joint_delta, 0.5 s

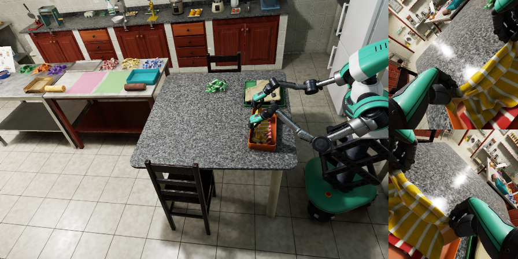R joints 60 14 -34 80 26 -82 21, 657 -95 912, 0 0 -100, 98 17 0, 0, tips 17 46 121, 22 59 125, 3 58 125, -13 53 122, -28 55 109. L joints 61 18 -36 79 30 -79 19, 664 112 911, 0 0 -100, -98 20 0, 0, tips 15 -54 119, 23 -60 126, 3 -57 125, -13 -52 121, -27 -53 109. Torso joints 224. Base. Camera 632 1399 2109, 25 -69 -68, -97 -23 -13

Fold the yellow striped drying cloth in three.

R507522505621498379581500t503527484i498480491m501490495r500500500l500500500 L502532510630497386587500t505479486i497524489m501510495r500500500l500500500 B500500500
